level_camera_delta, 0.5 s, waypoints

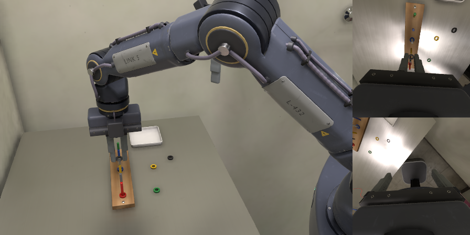R 125 323 795, 0 100 0, 56 0 83, 110. L -134 479 654, 0 100 0, 98 0 19, 15. Camera 1411, 0 50 87, 100 0 0

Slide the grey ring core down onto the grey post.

R500500500500500500500 L505515471500500500494
